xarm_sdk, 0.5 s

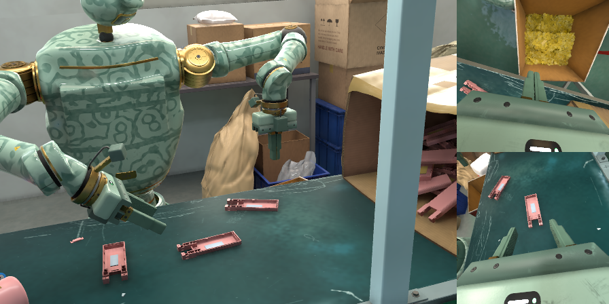R 646 28 93, -7 77 -64, 100 9 0, 66. L 351 393 67, 0 -1 -100, -9 100 -1, 0. Camera 1409 -29 481, -91 25 -33, 28 96 -5
right.set_servo_cartesian([645.8, 27.8, 93.3, -180.0, -50.3, 95.1])
right.set_gripper_position(511)
left.set_servo_cartesian([350.6, 393.1, 66.9, -179.4, -0.1, -174.6])
left.set_gripper_position(0)

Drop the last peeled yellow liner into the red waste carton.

right.set_servo_cartesian([645.5, 27.8, 93.2, -179.9, -50.3, 95.1])
left.set_servo_cartesian([288.0, 446.3, -9.6, -179.3, -0.1, -175.0])
